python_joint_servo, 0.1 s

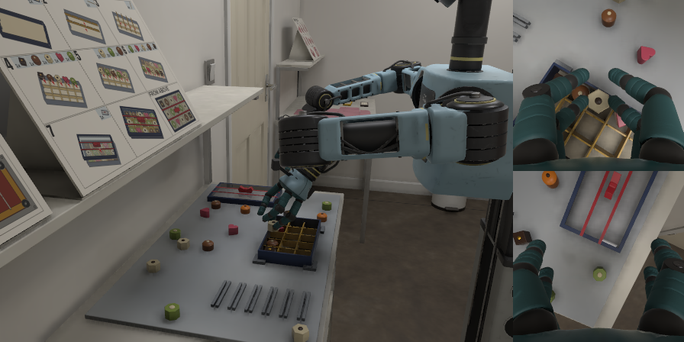R joints 106 86 -116 122 -101 56 -76, 462 -315 944, 38 18 -91, 42 -91 0, 112, tips 19 -66 131, 19 66 131, -19 66 131, -19 -66 131. L joints 84 5 -107 102 -130 101 40, 450 11 905, 56 32 -77, 50 -87 0, 20, tips 19 18 131, 19 -18 131, -19 -20 132, -19 20 132. Torso joints 710. Base. Camera 250 999 1364, 22 -92 -32, -97 -23 1
right.servo_j([1.845, 1.497, -2.029, 2.131, -1.757, 0.977, -1.329])
right.gripper.move(0.112)
right.move_thumb(0.019, -0.066, 0.131)
right.move_index(0.019, 0.066, 0.131)
right.move_middle(-0.019, 0.066, 0.131)
right.move_ring(-0.019, -0.066, 0.131)
left.servo_j([1.465, 0.091, -1.865, 1.780, -2.277, 1.755, 0.703])
left.gripper.move(0.020)
left.move_thumb(0.019, 0.018, 0.131)
left.move_index(0.019, -0.018, 0.131)
left.move_middle(-0.019, -0.020, 0.132)
left.move_ring(-0.019, 0.020, 0.132)
torso.move(0.710)
base.move(0.000, 0.000, 0.000)

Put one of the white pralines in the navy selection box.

left.servo_j([1.448, 0.061, -1.869, 1.758, -2.285, 1.756, 0.722])
left.move_middle(-0.019, -0.012, 0.129)
left.move_ring(-0.019, 0.012, 0.129)
